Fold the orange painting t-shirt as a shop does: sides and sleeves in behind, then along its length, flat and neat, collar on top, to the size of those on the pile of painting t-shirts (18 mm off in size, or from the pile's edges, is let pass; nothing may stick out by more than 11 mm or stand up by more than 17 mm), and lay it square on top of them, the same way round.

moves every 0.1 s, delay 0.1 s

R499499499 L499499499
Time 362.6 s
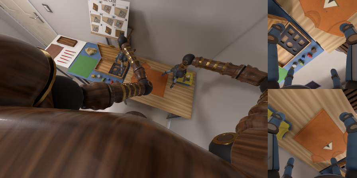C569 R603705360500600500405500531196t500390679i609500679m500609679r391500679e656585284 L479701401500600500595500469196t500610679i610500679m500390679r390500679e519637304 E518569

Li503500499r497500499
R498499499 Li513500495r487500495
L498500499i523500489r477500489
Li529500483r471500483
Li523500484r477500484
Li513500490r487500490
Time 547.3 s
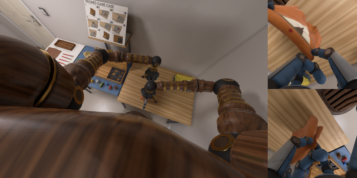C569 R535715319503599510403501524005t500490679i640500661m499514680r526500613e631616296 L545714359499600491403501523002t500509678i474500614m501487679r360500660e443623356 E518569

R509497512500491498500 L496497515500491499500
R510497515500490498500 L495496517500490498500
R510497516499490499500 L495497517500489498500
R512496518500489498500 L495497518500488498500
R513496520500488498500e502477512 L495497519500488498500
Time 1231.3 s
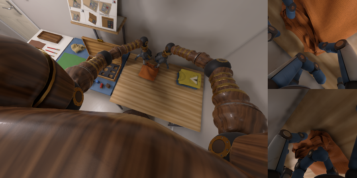C569 R569719414482598512468506405050t500467679i640500661m500537679r526500613e614603317 L540720423522598498469505405050t500538679i474500614m500468679r359500661e450626354 E518569

R501499503 L501499503
R501499503 L501499503
R500499502 L501498502
R501498501 L500498501
L500499500
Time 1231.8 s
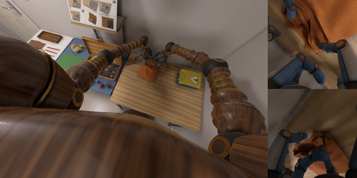C569 R570720416482598512468506405050t500467679i640500661m500537679r526500613e612603318 L541719425522598498469505405050t500538679i474500614m500468679r359500661e453625354 E518569

R500499499
hold
hold
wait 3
R500496499 L499499497
R500494499 L498499496
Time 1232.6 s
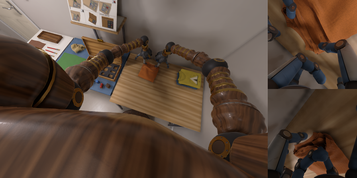C569 R570720416482598512468506405050t500467679i640500661m500537679r526500613e611604318 L541720425522598498469505405050t500538679i474500614m500468679r359500661e453625355 E518569

R500492499 L498500495
R500492499 L498500494
R500492500 L498499494
R500493499 L498499494
R499493497 L497500493
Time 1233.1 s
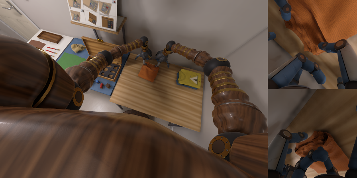C569 R570716416482598512468506405050t500467679i640500661m500537679r526500613e613602318 L540720423522598498469505405050t500538679i474500614m500468679r359500661e451626354 E518569

R498494496 L497500492
R497494493e500496502 L497499493
R496495490 L497498493
R496495489 L496498492
R496496489 L496499492
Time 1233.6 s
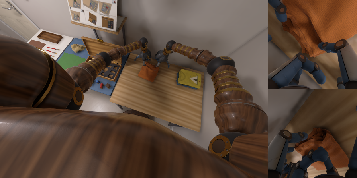C569 R569714414482598512468506405050t500467679i640500661m500537679r526500613e616599317 L538720420522598498469505405050t500538679i474500614m500468679r359500661e447628352 E518569

R496497489 L497500492
R496498489 L497500492
R496499490 L497499492
R496499491 L497499493
R496500491 L497499493e499499501
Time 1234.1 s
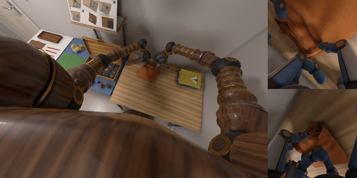C569 R567713409482598512468506405050t500467679i640500661m500537679r526500613e621598315 L537720416522598498469505405050t500538679i474500614m500468679r359500661e443631350 E518569

R497500491 L497499493
R497500491 L497498494
R497501491 L497499493
R497501492e498500502 L498499494
R497501493 L498499495
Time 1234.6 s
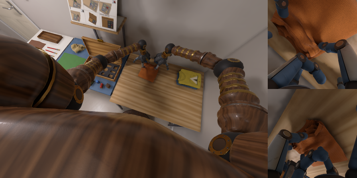C569 R565714405482598512468506405050t500467679i640500661m500537679r526500613e623598313 L535720413522598498469505405050t500538679i474500614m500468679r359500661e440632349 E518569

R497501494 L498499495
R498502495 L498499495
R500500497
R500499498
hold
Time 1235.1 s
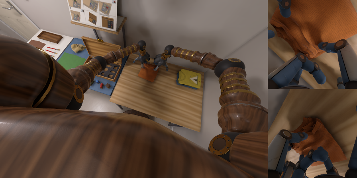C569 R564715402482598512468506405050t500467679i640500661m500537679r526500613e624598313 L534720411522598498469505405050t500538679i474500614m500468679r359500661e439633348 E518569

hold
R501499499500501500500 L500497500500501501500
R502499500499501499500 L501495501500502502500
R504499501498502499500 L502494503500502502500
R504499501498502499500 L502494504500502503500
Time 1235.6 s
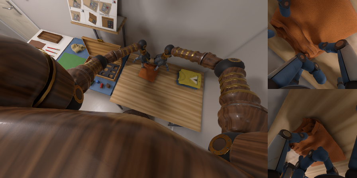C569 R565715403483598511467505406050t500467679i640500661m500537679r526500613e624598313 L535719412520598498467504406050t500538679i474500614m500468679r359500661e440632349 E518569

R504499500498502498500 L501494505501502503500
R504498501498503498500 L502494505501503503500
R505498501499503498500 L503496505500503503500
R505499501498503498500 L504496506500503503500
R505500501498503498500 L504496507500503503500
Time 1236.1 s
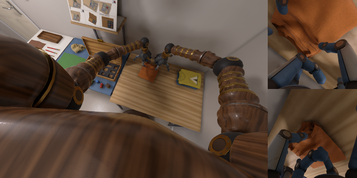C569 R568715403486599508462503407050t500467679i640500661m500537679r526500613e622597315 L536717415514599497462503407050t500538679i474500614m500468679r359500661e445628353 E518569

R505500502498503498500 L504496507500503503500
R504500501498502498500 L504497506500502503500
R503500501499502498500 L504498505501502503500
R503501500499502499500 L503498504501502502500
R503500500499501499500 L503498503500501502500
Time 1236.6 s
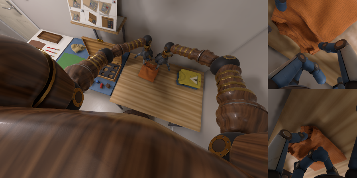C569 R570715405490599505458501409050t500467679i640500661m500537679r526500613e619597317 L538716419509600496458500409050t500538679i474500614m500468679r359500661e453623356 E518569

L501498502500501501500
hold
hold
hold
Rt500509501m500498500
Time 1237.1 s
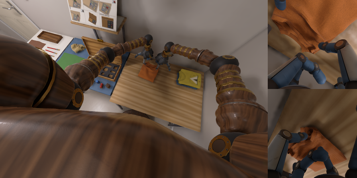C569 R571715405490599505457500409050t500467679i640500661m500537679r526500613e618597317 L539715420507600496456500410050t500538679i474500614m500468679r359500661e455621357 E518569

Rt500510500
Rt500510500
Rt500510499
Rt500510499
Rt500511497
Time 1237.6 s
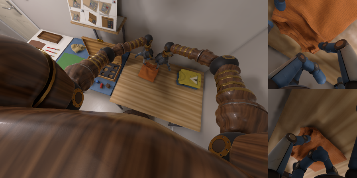C569 R571715405490599505458500409034t500482679i640500661m500535679r526500613e618597317 L539715420507600496456500410050t500538679i474500614m500468679r359500661e455621357 E518569

Rt500513495
Rt500514494
Rt500513494
hold
Rt500504497
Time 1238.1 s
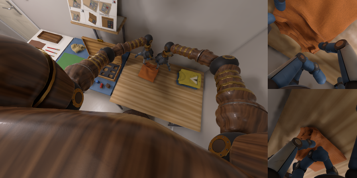C569 R571715405490599505458500409014t500502671i640500661m500535679r526500613e618597317 L539715420507600496456500410050t500538679i474500614m500468679r359500661e455621357 E518569

hold
Lt500490500m500505500
hold
hold
hold
hold
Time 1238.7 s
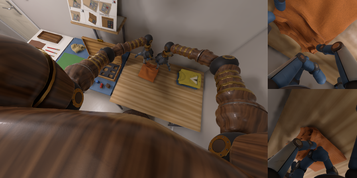C569 R571715405490599505458500409011t500504669i640500661m500535679r526500613e618597317 L539715420507600496456500410037t500528679i474500614m500472679r359500661e455621357 E518569

hold
hold
Lt500499499
Lt500497498
Lt500497498
Lt500497498
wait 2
R500501499 L500501499
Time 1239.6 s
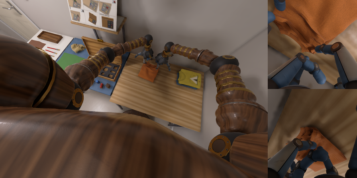C569 R571715405490599505458500409011t500504669i640500661m500535679r526500613e618597317 L539715420507600496456500410032t500524677i474500614m500473679r359500661e455621357 E518569

R500503499499500500500 L500503499
R500504499 L500504498499499501500
R500504499499500501500 L499505498
R500505499499500501500 L500505499
R500506499499500501500 L500506499499500500500
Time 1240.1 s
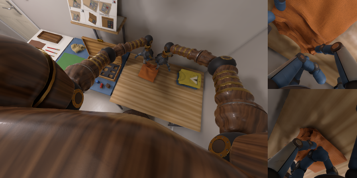C569 R571718405490599503458498409011t500504669i640500661m500535679r526500613e616599317 L539718420507600495457499410032t500524676i474500614m500473679r359500661e457622356 E518569

R501506500499500500500 L500506498
R501506500499499500500 L499507498499500501500
R500506499498499501500 L499507498499499501500
R499506499 L500506499
R500505500499500500500 L499506499
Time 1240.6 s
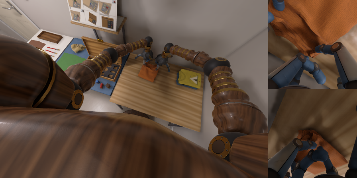C569 R572722405488599500459495409011t500504669i640500661m500535679r526500613e612602318 L539722420506600493458496409032t500524676i474500614m500473679r359500661e461622356 E518569

R501504500499500500500 L499505499499500500500
R500504499 L500503498
R499503498 L500502498
R500501498500500500500 L499501498500500501500
R500499499
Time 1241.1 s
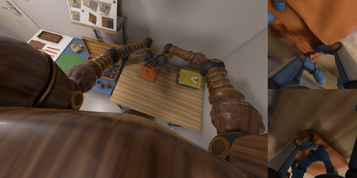C569 R572725406488599498459493409011t500504669i640500661m500535679r526500613e609605318 L539725420506599492458495409031t500524676i474500614m500473679r359500661e464622355 E518569

hold
L499499499
hold
R500500498
hold
R500501499 L499500498
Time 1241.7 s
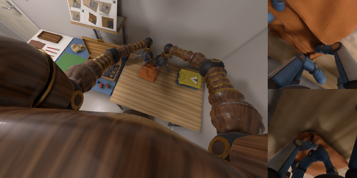C569 R572725406488599498459493409011t500504669i640500661m500535679r526500613e609605319 L539725420505600492458494409031t500524676i474500614m500473679r359500661e465622355 E518569

R499501499
R499501498 L500500498
R499501499 L500500499
hold
R499501498 L499500498
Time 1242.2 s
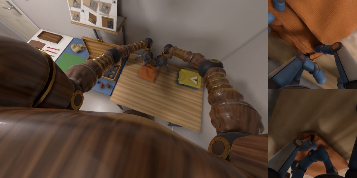C569 R572726406488599498459493409011t500504669i640500661m500535679r526500613e608606319 L539726420505600492458494409031t500524676i474500614m500473679r359500661e465622355 E518569

R500501498
hold
R499500499
hold
hold
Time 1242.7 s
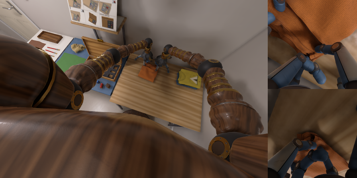C569 R571727406488599498459493409011t500504669i640500661m500534679r526500613e607606319 L539726420505600492458494409031t500524676i474500614m500473679r359500661e465622355 E518569

hold
Rt500493505
Rt500491503
Rt500491503
Rt500491503
Rt500491502
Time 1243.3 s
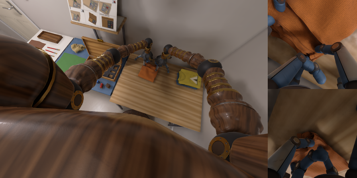C569 R571727406488599498459493409020t500495673i640500661m500534679r526500613e607606319 L539726420505600492458494409031t500524676i474500614m500473679r359500661e465622355 E518569

Rt500491502
Rt500491502
Rt500491502
Rt500491501
Rt500491501
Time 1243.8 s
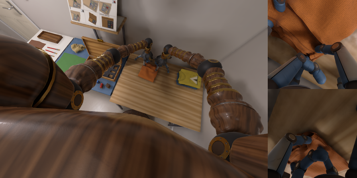C569 R571727406488599498459493409032t500483675i640500661m500534679r526500613e607606319 L539726420505600492458494409031t500524676i474500614m500473679r359500661e465622355 E518569

Rt500492501
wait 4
Rt500500501
hold
R499501499 L500500498
R499502498 L500501498
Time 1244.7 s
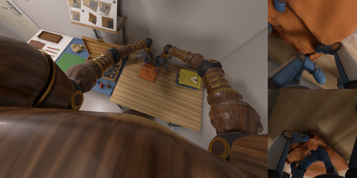C569 R571727406488599498459493409041t500474677i640500661m500534679r526500613e607606319 L539726420505600492458494409031t500524676i474500614m500473679r359500661e465622355 E518569

R499503498 L500502498
hold
L499501499
L499501499
hold
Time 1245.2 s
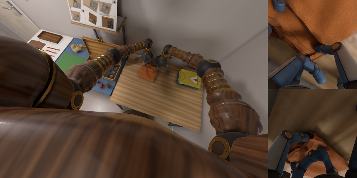C569 R571727406488599498459493409041t500474677i640500661m500534678r526500613e606607319 L539727420505600492458494409031t500523676i474500614m500473679r359500661e467622355 E518569

R499503499 L499501498
hold
hold
L500502499
hold
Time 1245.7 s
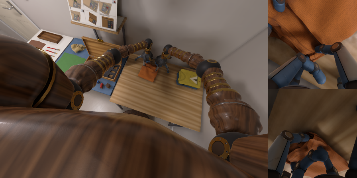C569 R571727406487599497459492409041t500474677i640500661m500534678r526500613e606607319 L539727420505600492458494409031t500523676i474500614m500473679r359500661e467622355 E518569

R500502499
L499501498
hold
hold
hold
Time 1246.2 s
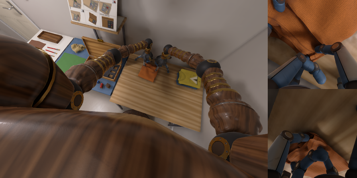C569 R571727406487599497459492409041t500474677i640500661m500534678r526500613e606607319 L539728420505600492458494409030t500523676i474500614m500473678r359500661e467622355 E518569

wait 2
R499502499500500500500
R499503499499500501500
R500503499498500501500
R500502499497500501500
R499503498498500501500
hold
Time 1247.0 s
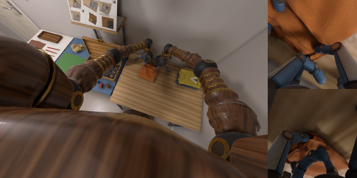C569 R572728406486599493459488410040t500474677i640500661m500534678r526500613e602608321 L539728420505600492458494409030t500523676i474500614m500473678r359500661e467622355 E518569

Rt500499500
hold
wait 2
R499503498
hold
hold
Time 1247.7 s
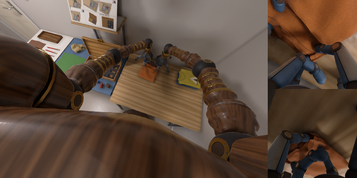C569 R571728406485599493459487410040t500475676i640500661m500534678r526500613e601609321 L539728420505600492458494409030t500523676i474500614m500473678r359500661e467622355 E518569

Rt500505503m500495500
hold
Rt500505503m500495501
Rt500505502m500495500
Rt500508500m500495500
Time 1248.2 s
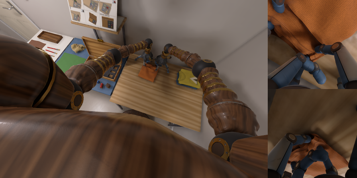C569 R571728406485599493459487410031t500482678i640500661m501532679r526500613e601609321 L539728421505600492458494409030t500523676i474500614m500473678r359500661e467622355 E518569

Rt500510498m499495500
Rt500512495m500495500
Rt500511495m500495500
Rm500495500
Rm500494500
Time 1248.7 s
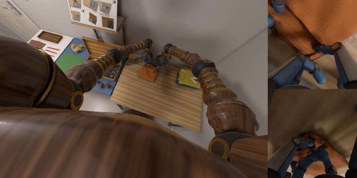C569 R571728406485599492459486410013t500497674i640500661m500529680r526500613e601609321 L539728421505600492458494409030t500523676i474500614m500473678r359500661e467622355 E518569

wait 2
Rm500494500
Lt500495503m500505500
hold
Rm500494500 Lt500495503m500505500
Lt500493500m500505500
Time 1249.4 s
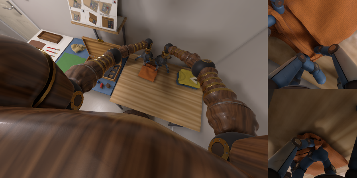C569 R571727406485598492459486410010t500498674i640500661m500527681r526500613e601609321 L539727421505600491458494409022t500518678i474500614m500477679r359500661e467622356 E518569

Lt500490498m500505500
Rm500493499 Lt500488496m500505500
Lt500489496m499505500
Rm500492498 Lm499506499
Rm500492498 Lt500496498m499507498
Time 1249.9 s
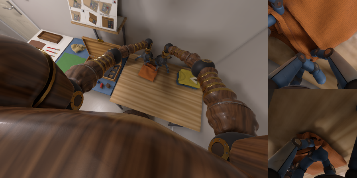C569 R571727406484598491459486410008t500498674i640500661m500525682r526500613e600609322 L540727421505600492458494409004t500504675i474500614m501481680r359500661e468622356 E518569

Rm500491498 Lm499508497
Lm499508497
Rm500491497 Lm499509497
Rm500490496
Lm499510496
Lm499510495
Lm499511495
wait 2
R500504499
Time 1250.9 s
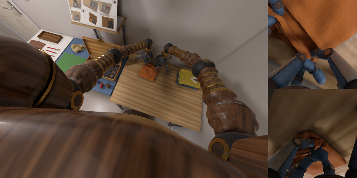C569 R571727406484598492459486410005t500498674i640500661m499522681r526500613e601609321 L540727421505600492458495409001t500505676i474500614m501485680r359500661e467622356 E518569

R500503499 Lm499511494
R500502499
R500501499
Rm500491497
R501501499
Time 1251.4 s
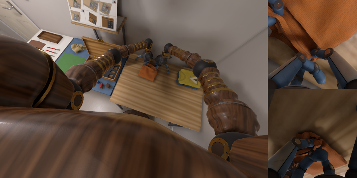C569 R571727406485599492459487410004t500497674i640500661m500521681r526500613e602608321 L539727421505600492458495409001t500506676i474500614m501485680r359500661e467622355 E518569

hold
Rm501490496
Rm501490496
Rt500490503
Rm501490496
Rt500490502m501490495
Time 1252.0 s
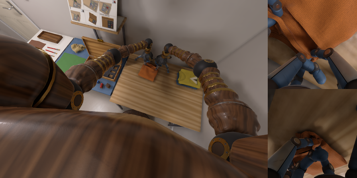C569 R571727406485599493459487410006t500492676i640500661m499517680r526500613e602608320 L539727421505600492458495409001t500506676i474500614m501485680r359500661e467622355 E518569

Rt500490502m501490495
Rt500490502m500491496
Rt500490501m500492496
Rt500490501
Rt500490501
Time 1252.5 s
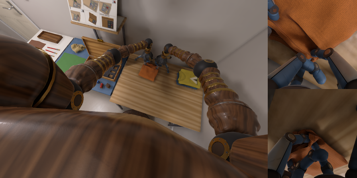C569 R571727406485599493459487410008t500478677i640500661m500505675r526500613e603608320 L539727420505600492458495409001t500506676i474500614m501485680r359500661e467622355 E518569

Rt500491500
Rm500499500
Rt500497499
Rt500498500
hold
hold
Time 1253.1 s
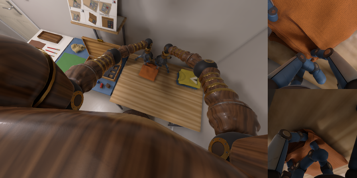C569 R571727406485599493459488410013t500470676i640500661m500503674r526500613e603608320 L539727420505600492458495409001t500506676i474500614m501485680r359500661e466622355 E518569

R499501499
R499503499499500501500
R499504498497500501500
R499504498497500501500
R499504497497500501500
R499503497497500501500
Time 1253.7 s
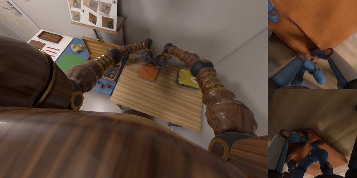C569 R571728406484598491459485410011t500472674i640500661m500503674r526500613e598609322 L539727421505600492458495409001t500506676i474500614m501485680r359500661e467622355 E518569

R499503496498500501500
R499503496
hold
R499502496
hold
hold
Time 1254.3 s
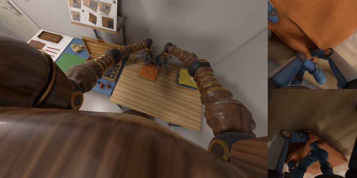C569 R571728406483598489459483410012t500472674i640500661m500503674r526500613e595610322 L539727421505600492458495409001t500506676i474500614m501485680r359500661e467622355 E518569

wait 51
L498500497
L498498497
L499496498
L499494498
L499492498
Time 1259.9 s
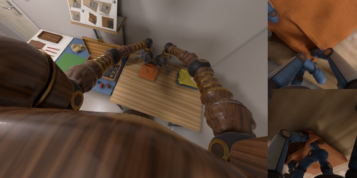C569 R571728406483598489459483410011t500472674i640500661m500503674r526500613e596609322 L539726420505600492458495409001t500506676i474500614m501485680r359500661e466622355 E518569

L499492497
L499492498
L499493498
L499494498
L500495498
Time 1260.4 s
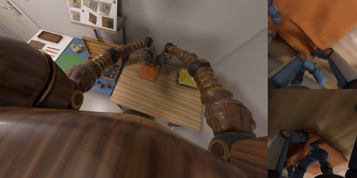C569 R571728406483598489459483410011t500472674i640500661m500503674r526500613e596609322 L539723420505600492458495409001t500506676i474500614m501485680r359500661e463622356 E518569

hold
L499498499
hold
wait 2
R499500496 L500500498
R499499496500500500500 L499501498
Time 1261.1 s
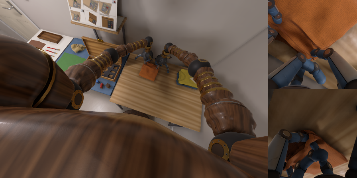C569 R571728406483598489459483410011t500472674i640500661m500503674r526500613e596609322 L539722419505600492458495409001t500506676i474500614m501485680r359500661e462622356 E518569

R499498496501500500500 L499502497
R499496497502500499500 L498502497501499499500
R499494497502500499500 L498502497
R500493497502500499500 L499502497
R500493498503501499500 L499503496
